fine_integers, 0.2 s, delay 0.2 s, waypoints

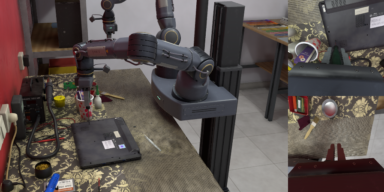R 341 -378 233, 0 0 -100, 0 -100 0, 8. L 509 115 131, 0 0 -100, 21 98 0, 26. Base. Camera 588 1452 747, -22 -89 -41, -97 23 1
34137,-37758,23279,-31385,-66,6,760,50899,11547,13068,-3293,-31220,-5,2626,0,0,0

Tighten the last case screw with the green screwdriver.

34113,-37725,23276,-31380,-67,7,880,50705,11594,13068,10357,-29654,-101,0,-58,-1,0
